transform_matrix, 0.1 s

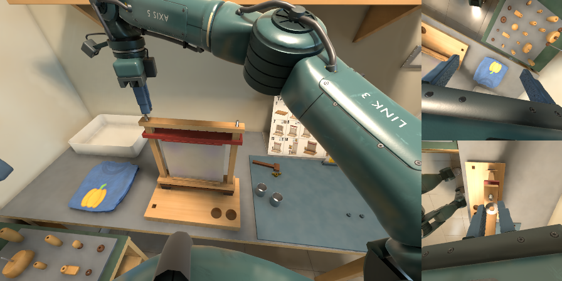R 509 89 401, 0 0 -100, 100 -2 0, 22. L 290 300 440, 0 0 -100, 0 100 0, 110. Base. Camera 112 -14 608, 74 -13 -66, -17 -99 0
right matrix: 0.020 1.000 0.000 0.509 1.000 -0.020 0.000 0.089 0.000 0.000 -1.000 0.401; gripper: 0.022
left matrix: -1.000 -0.001 0.000 0.290 -0.001 1.000 -0.001 0.300 0.000 -0.001 -1.000 0.440; gripper: 0.110
base: 0.000 0.000 0.000

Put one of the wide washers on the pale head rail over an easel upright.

right matrix: 0.018 1.000 -0.001 0.510 1.000 -0.018 -0.001 0.096 -0.001 -0.001 -1.000 0.394; gripper: 0.020
